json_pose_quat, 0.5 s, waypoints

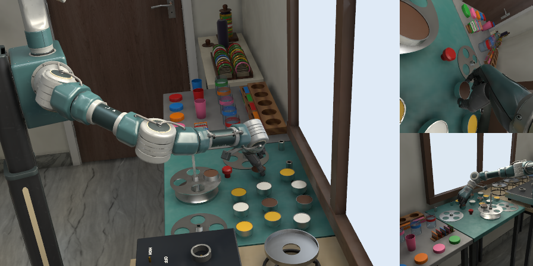R 636 -261 831, 34 -1 -94, 1 100 -1, 28, tips 15 17 124, 15 75 125, 6 44 72, -10 40 64, -21 40 58. Base. Camera 23 -1631 1745, 26 85 -46, 94 -34 -9
{"arm": {"position": [0.636, -0.261, 0.831], "rotation": [0.175, 0.005, 0.985, -0.005], "gripper": 0.028, "thumb": [0.015, 0.017, 0.124], "index": [0.015, 0.075, 0.125], "middle": [0.006, 0.044, 0.072], "ring": [-0.010, 0.040, 0.064], "little": [-0.021, 0.040, 0.058]}, "base": [0.000, 0.000, 0.000]}

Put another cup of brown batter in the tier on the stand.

{"arm": {"position": [0.627, -0.243, 0.861], "gripper": 0.013, "thumb": [0.016, 0.028, 0.122], "index": [0.016, 0.063, 0.124], "middle": [0.006, 0.044, 0.067], "ring": [-0.010, 0.040, 0.059], "little": [-0.021, 0.040, 0.054]}}
